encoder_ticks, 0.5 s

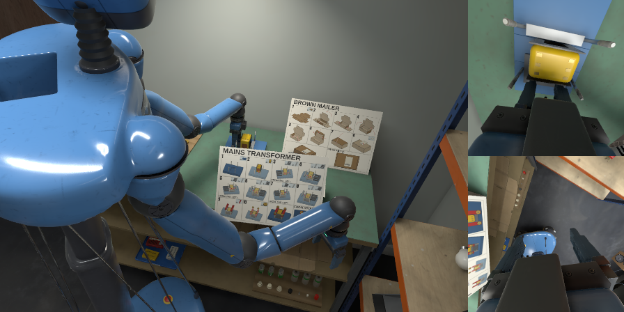R joints 3 27 81 0 -108 -3, 590 -242 981, 0 0 -100, 0 -100 0, 94. L joints 29 36 55 0 -91 -65, 570 489 923, 0 0 -100, -58 -81 0, 38. Torso joints 784. Base. Camera 34 -693 1936, 31 69 -65, 93 -38 4
2081,2355,2972,2048,817,2015,94,2381,2457,2678,2049,1010,1310,38,784,0,0,2048

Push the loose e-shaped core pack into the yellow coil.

2082,2355,2970,2048,818,2014,94,2419,2425,2706,2049,1012,1273,38,784,0,0,2048
